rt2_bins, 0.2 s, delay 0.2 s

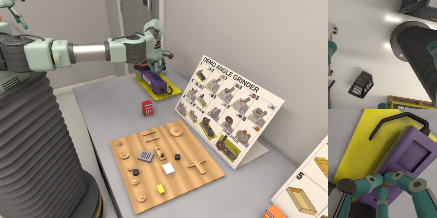R 546 -502 111, 9 -2 -100, -76 65 -8, 3, tips 0 -7 145, 9 5 146, -10 5 146. L 392 227 338, 0 0 -100, 0 -100 0, 142, tips 0 82 147, 71 -41 147, -71 -41 147. Base. Camera -439 -868 663, 75 25 -61, 31 -95 0

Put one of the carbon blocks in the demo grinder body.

0 128 128 130 121 128 126 255 128 128 128 128 128 128 128 128 128 128 128 128 128 128 128 0 128 128 128 128 128 128 128 128 128 128 128 128
